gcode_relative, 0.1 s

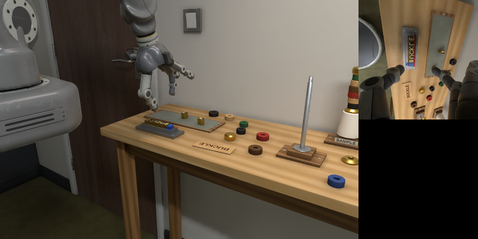R 517 97 126, 31 5 -95, 94 12 31, 70, tips 0 -47 176, 30 122 159, 0 46 178, -30 125 157. Camera -72 -559 348, 67 67 -32, 70 -71 -2

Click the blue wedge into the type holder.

G91 G1 X-0.4 Y1.5 Z4.1 A0.3 B-0.9 C0.0 S70.2
